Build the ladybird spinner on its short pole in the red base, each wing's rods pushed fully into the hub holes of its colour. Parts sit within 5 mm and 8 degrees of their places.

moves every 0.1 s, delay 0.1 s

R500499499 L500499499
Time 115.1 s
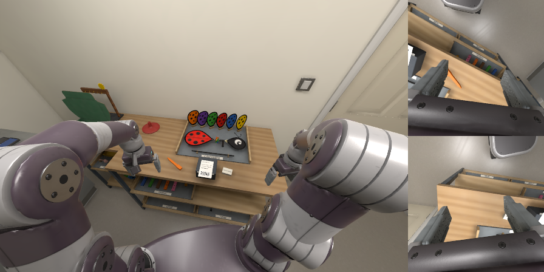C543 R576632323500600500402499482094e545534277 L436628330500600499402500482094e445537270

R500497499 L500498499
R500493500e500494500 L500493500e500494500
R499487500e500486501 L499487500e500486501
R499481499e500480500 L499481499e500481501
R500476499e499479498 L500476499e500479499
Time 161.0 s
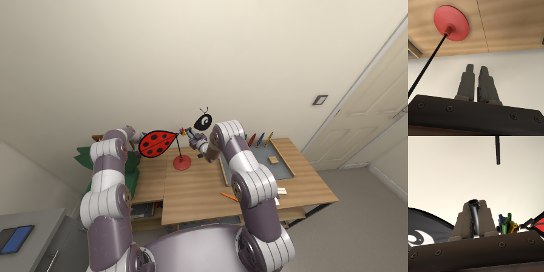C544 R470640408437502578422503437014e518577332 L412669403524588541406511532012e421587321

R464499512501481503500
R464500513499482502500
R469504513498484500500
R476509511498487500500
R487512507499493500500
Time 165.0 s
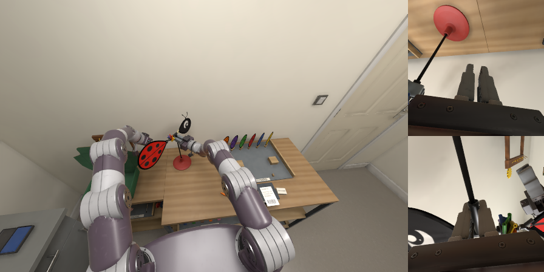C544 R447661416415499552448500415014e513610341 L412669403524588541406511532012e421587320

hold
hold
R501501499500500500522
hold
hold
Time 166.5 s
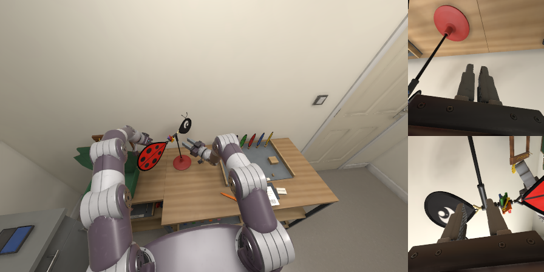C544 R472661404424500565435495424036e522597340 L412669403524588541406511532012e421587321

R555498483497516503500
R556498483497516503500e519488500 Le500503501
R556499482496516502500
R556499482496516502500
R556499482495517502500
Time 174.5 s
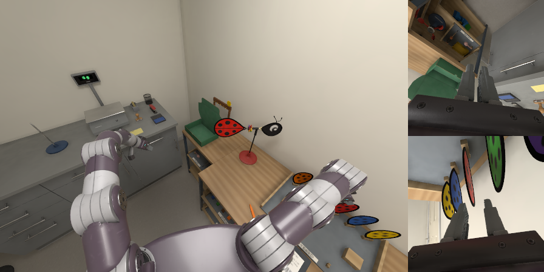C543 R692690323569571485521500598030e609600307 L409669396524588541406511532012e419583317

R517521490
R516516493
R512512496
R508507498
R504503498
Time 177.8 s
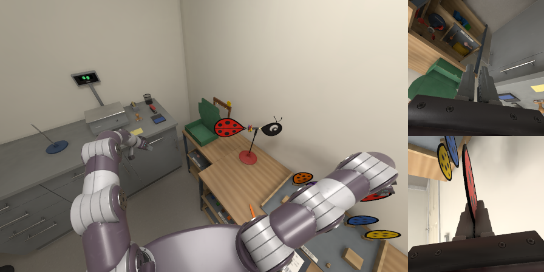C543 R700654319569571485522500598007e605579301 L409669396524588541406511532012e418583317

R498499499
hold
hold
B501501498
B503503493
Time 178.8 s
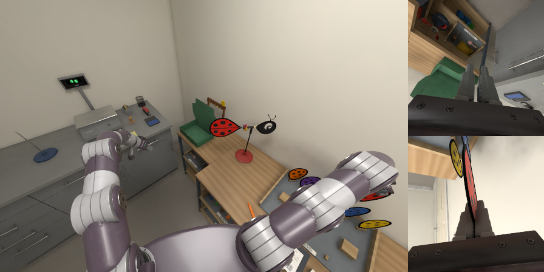C543 R699654320569571485522500598007e604579300 L409669396524588541406511532012e418583320

B521519443
B523522437
B524524432
B526524427
B528525424
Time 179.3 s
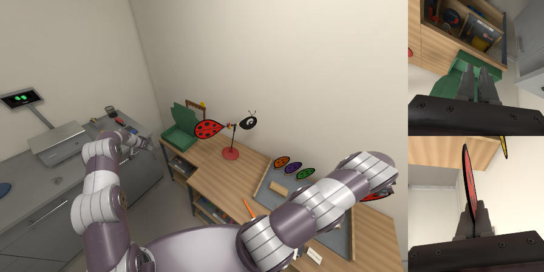C543 R699654320569571485522500598007e605579299 L409669396524588541406511532012e419583321

B529527421
B529527420
R499498499 B529527420
B529526421
B528526422
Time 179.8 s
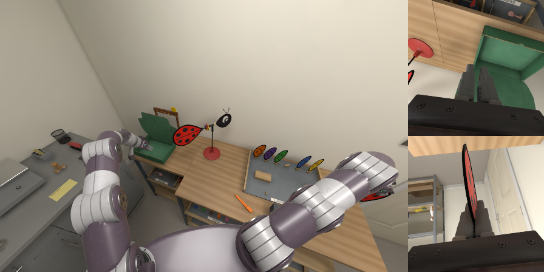C543 R699654320569571485522500598007e605579299 L409669396524588541406511532012e419583321

B527525425
B526524429
B524523434
B521521439
B519518445
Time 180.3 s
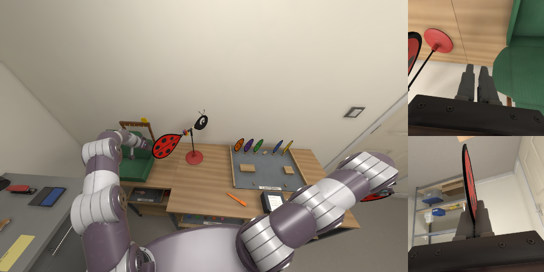C543 R700654320569571485522500598007e605579301 L409669396524588541406511532012e419583317

B517516453
B514514461
B510511470
B507507478
B504504487
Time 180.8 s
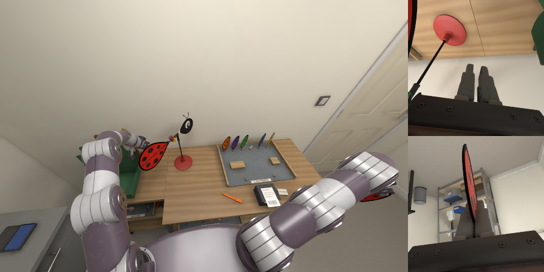C544 R700654319569571485522500598007e605579300 L409670396524588541406511532012e419583318

hold
hold
hold
hold
hold
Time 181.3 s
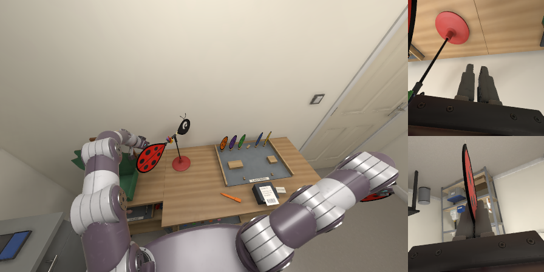C543 R699654320569571485522500598007e605579301 L409669396524588541406511532012e418583317

R493496501500499500500 L496497497500498499500
R486493503500497500500 L494493495499496499500
R473489507500493500500 L492491494498495499500
R462486511500490500500 L490489494498494498500
R453485514499489500500 L489488493498493498500
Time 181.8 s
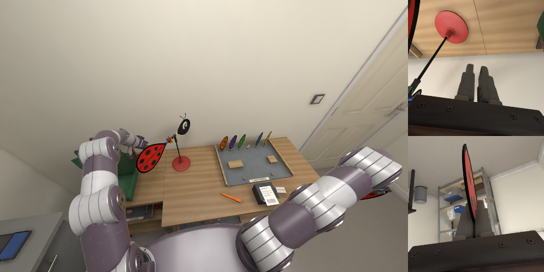C543 R691650322570570490514500599007e598568300 L407667395523588541404513526012e417580316

R448487516499488500500 L489488492498492498500
R447488517500488501500 L490488493498492498500
R448489517500488501500 L491488493498493498500
R448489516499488500500 L492487493498493498500
R447489516499487500500 L492486493498493498500
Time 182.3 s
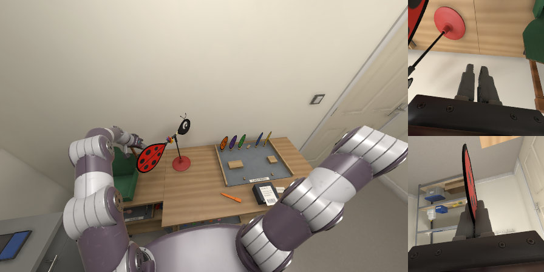C543 R667644331571570504494500600007e585554299 L402661392521589541402517513012e417576313

R447489516500487501500 L492486493498493498500
R447489517500487501500 L493486493498493498500
R447489517500487500500 L495486493498493498500
R447490517499487500500 L497485494498493498500
R448490517499487500500 L499484494498493498500
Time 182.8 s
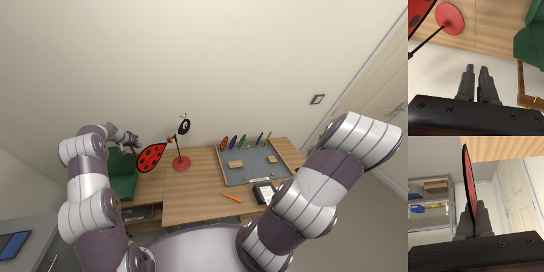C543 R635637341569569522468502595007e564542295 L399653388518590540402521497012e417570309

R448490517500488500500 L501484494498493498500
R448490517500487500500 L505484496498493498500
R447490517500487500500 L508486497497493498500
R447489517500487500500 L511488499498493498500
R447489518499487500500 L513490500498493498500
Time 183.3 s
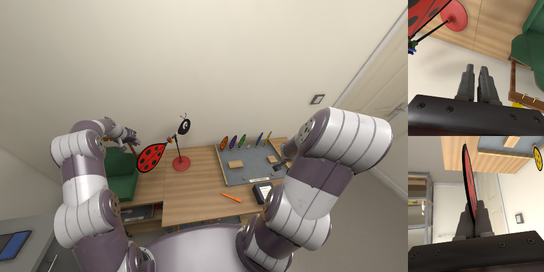C543 R607631351563569537447503584007e550537289 L401645387516591539405524482012e420564307

R447490518499487501500 L515493501498494498500
R447491517500487501500 L517495502498494498500
R447490518500487500500 L517498502498493498500
R447490517500486500500 L517500503498493498500
R446490517500486500500 L516502504498493498500
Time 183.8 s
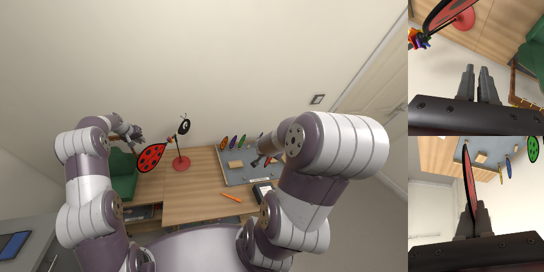C543 R577626360553569550428504569007e541535284 L410643388514592537409527469012e426562307

R446490517500487500500 L516504504498493498500
R446490518499487501500 L514507504498493498500
R446490518499486501500 L513509504498493498500
R446490518500486500500 L510508504499494498500
R446490517500487500500 L507507503499496499500
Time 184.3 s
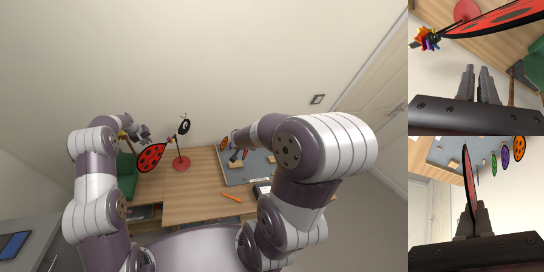C543 R548621369539569561413505550007e536535284 L417647391513593535415528456012e429564310

R445490516500487500500 L503504500
R445490516500486500500 L501501499500499500500
R445490516500486500500
R445490517500487500500
R446491517500487500500
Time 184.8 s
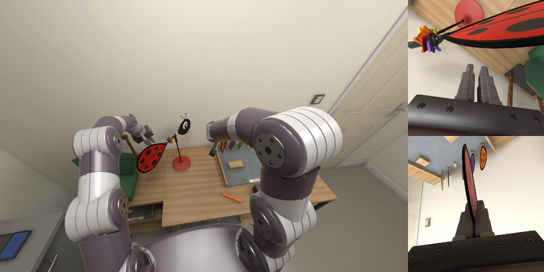C543 R521617377526569567405506530007e531536287 L419649392512593535417528453012e430565311

R445491516500486500500
R445490516500486500500
R445490516500486500500
R445491516500487500500
R445491515500487501500
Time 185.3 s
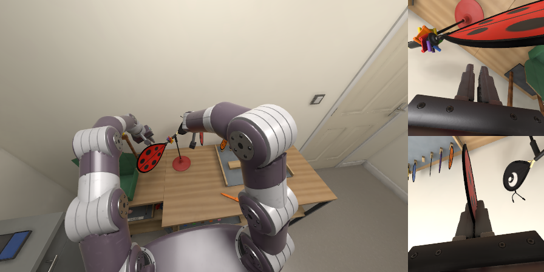C543 R489612387508570571400508504007e519541296 L419648392512593535416528453012e430565311

R445492515500486501500
R446492516500486500500
R445492516501486500500
R445493515501487500500
R446493515500487500500
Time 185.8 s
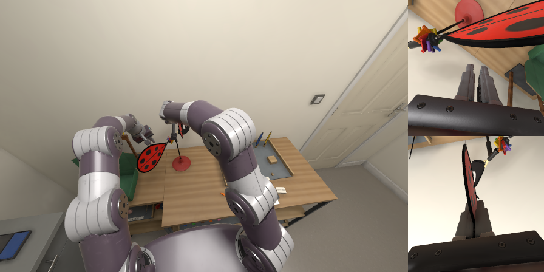C543 R458609396491571570402508480007e507550305 L419649392512593535416529453012e430565311

R448495514500487500500
R458500511501488501500
R471505508501491501500
R486509504
R497510500500498500500
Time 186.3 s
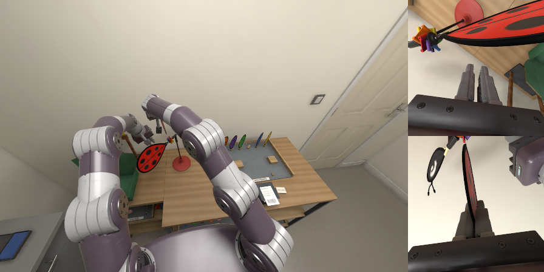C544 R437609401479571567408508462007e498562312 L419649392512593535416529453012e430565311

R501506499
hold
hold
hold
R502499498
R503499498
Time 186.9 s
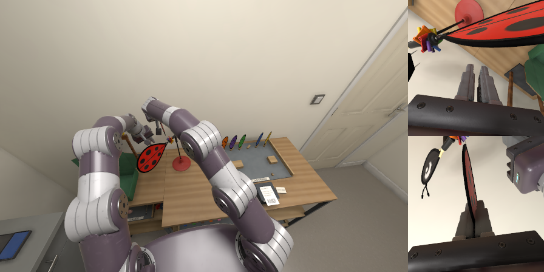C544 R436612402478571567408509461007e497563313 L419649392512593535416529453012e430565311

R505501500
R508504503499501500500
R509506504
R509507503
R507507501
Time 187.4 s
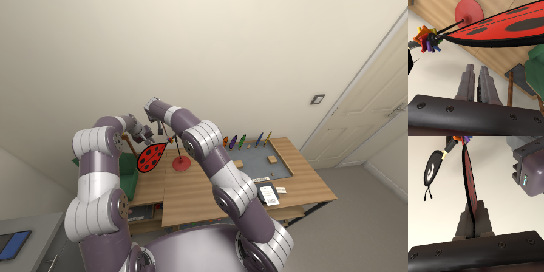C544 R439614404479572566408508461007e498563314 L419649392512593535416529453012e430565311

R504506499499500500500
R502503499
hold
hold
hold
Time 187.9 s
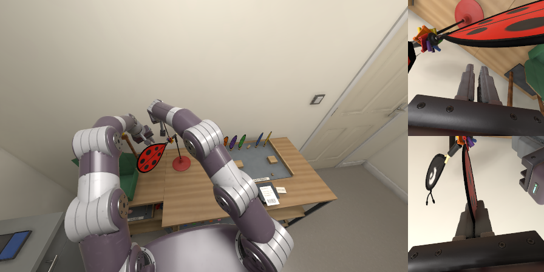C544 R440617404479573565408508461007e498564315 L419649392512593535416529453012e430565311

hold
R502499498
R504499498
hold
R503499499
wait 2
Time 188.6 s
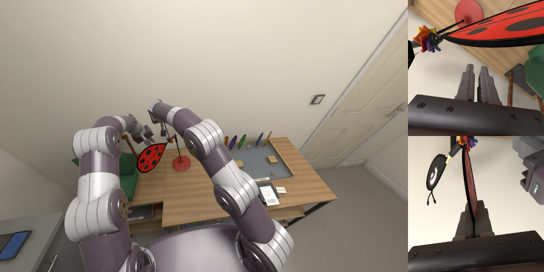C544 R440617404479573565408508461007e499563314 L419649392512593535416529453012e430565311

hold
R501500499
R500502499
R501502499
R501502499
R502503499
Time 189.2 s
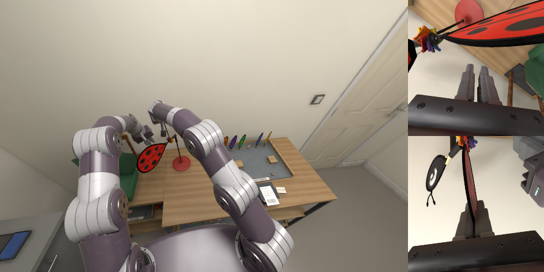C543 R440618404479572566408508461007e498563315 L419649392512593535416529453012e430565311

R502504499
hold
hold
hold
hold
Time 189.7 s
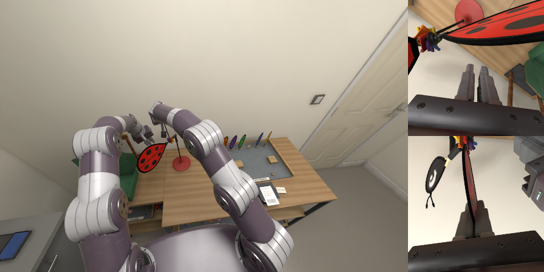C544 R440619404479573565408508461007e498564315 L419649392512593535416529453012e430565311

R501501499500501498500
R500503500499501497500
R501502500500500500500
R504500498502500502500
R507498496503500504500
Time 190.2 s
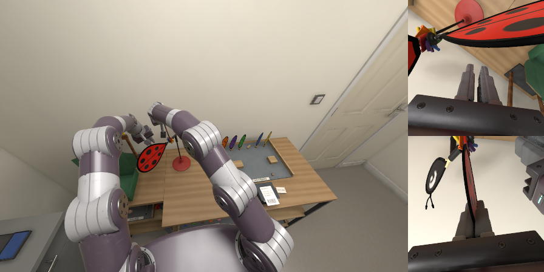C544 R440620404480572566408509462007e498564315 L419649392512593535416529453012e430565311

R508499494503499505500
R506501495502499504500
R504504497501500502500
R503507498
R502510499
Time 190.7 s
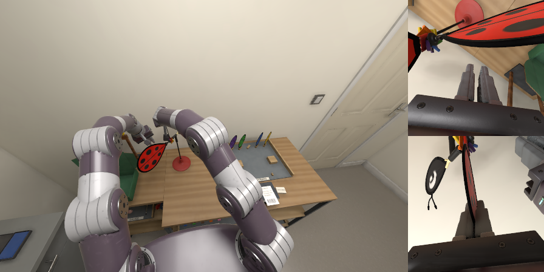C543 R442620403475568569408505462007e500560313 L419648392512593535416529453012e430565311

R502513500
R503514501
R504514502
hold
R503511501
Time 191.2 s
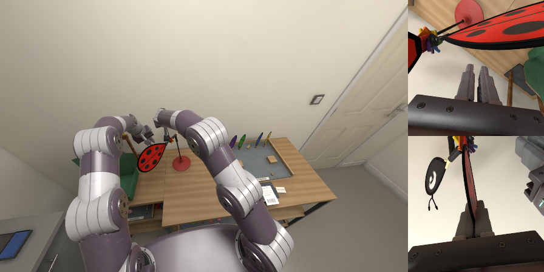C543 R442621404474567570408505462007e500560314 L418648392512593535416529453012e430566312

R503508500
R503504500
R502500500
R502497500
R502495499
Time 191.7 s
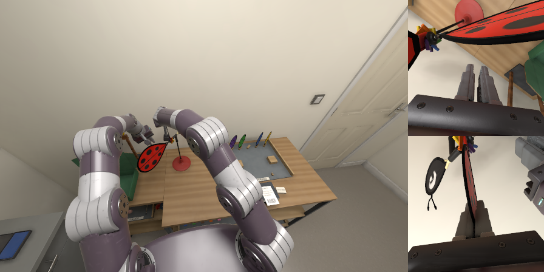C543 R442620403475569568408505462007e501560313 L419649392512593535416529453012e430565311

hold
R501496498
hold
hold
hold
R503499498501500502500
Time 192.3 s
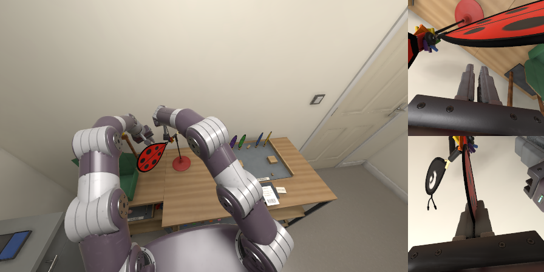C543 R442619403476569568408505462007e501560313 L419648392512593535416529453012e430565311

R506500497502499504500
R510500495504498506500
R513500493506497508500
R513500492506497508500
R512501492504497507500
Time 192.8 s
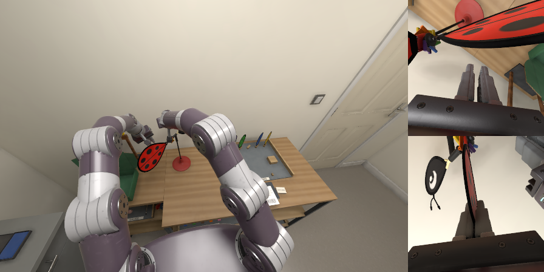C544 R446619402468562571409499459007e505555310 L419649392512593535416529453012e430565311

R509502492503498506500
R507503494503498504523
R506503496502499502500
R504502497500500501500
L501499499
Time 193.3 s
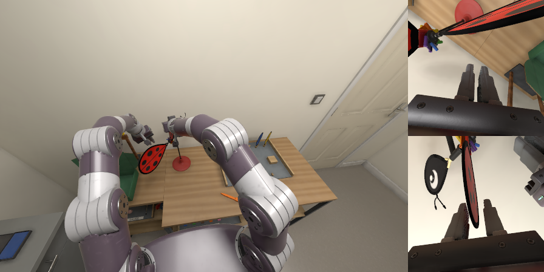C543 R449620399459554574411493456030e511557307 L419648392512593535416529453012e430565311

hold
R502497497
R504490495
R506479492
R509468489
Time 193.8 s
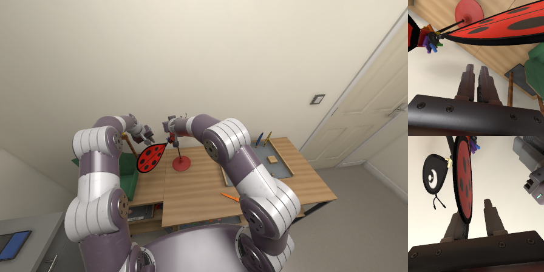C544 R450617398459554574411492456030e512553305 L419648392512593535416529453012e430565311

R520472487499504500500
R536484486499511501500
R548496485498516501500
R555505484497517500500
R558511485497518500500
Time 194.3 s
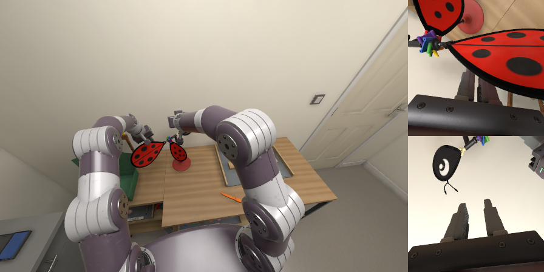C543 R464608392469555578406491469030e519543297 L419649392512593535416529453012e430565311

R558513486498519501500
R557514486498518500500
R557514485497518500500
R557513485497518500500
R557514485498517500500
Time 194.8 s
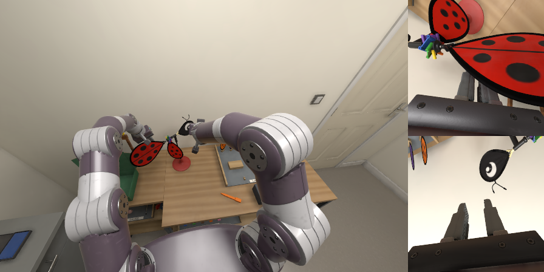C543 R497614384497558581401489504030e529540287 L419648392512593535416529453012e430565311

R557514485498517500500
R557515484497518500500
R556515484497518501500
R556515484498517501500
R556515484498517500500
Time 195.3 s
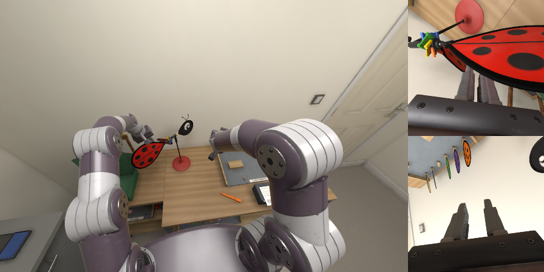C543 R524621377518561577406488532030e534539284 L419648392512593535416529453012e430565311

R556515484498517500500e506497507 Le500502501
R555515483498516500500
R555515483498516500500
R555516483498516500500
R555515483498516500500
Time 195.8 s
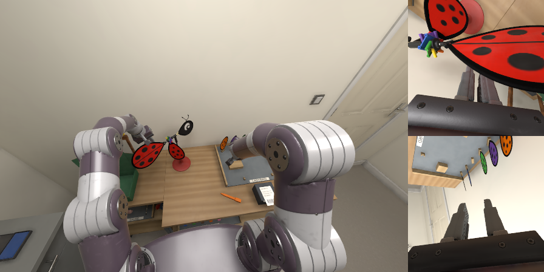C543 R554630370539564566419488558030e538540286 L419649392512593535416529453012e430566311

R555515483498516500500
R555516482498516500500
R554516482498515500500
R553516483498515500500
R553516483498515500500
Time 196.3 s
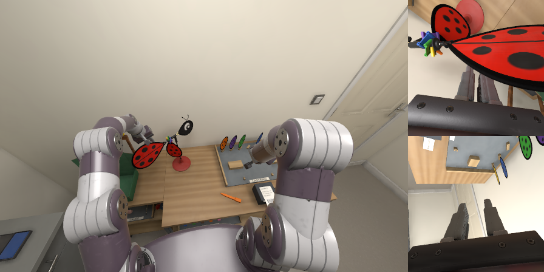C543 R586640360556567549441490580030e547544294 L418649392512593535416529453012e430566311

R553516482498514500500
R553516482498514500500
R553516482498514500500
R553517482498514500500
R552517482499514499500
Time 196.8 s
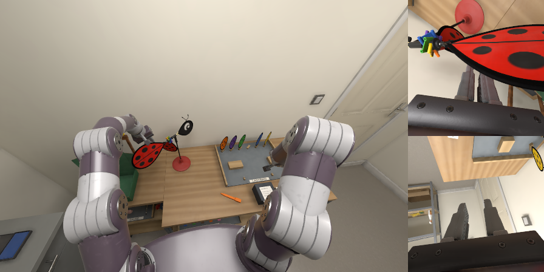C543 R615649352565569531464493593030e560551302 L418649392512593535416529453012e430566311

R551517483499513499500
R551517483498513500500
R551517482498513500500
R550518482499513500500
R550519483499512500500
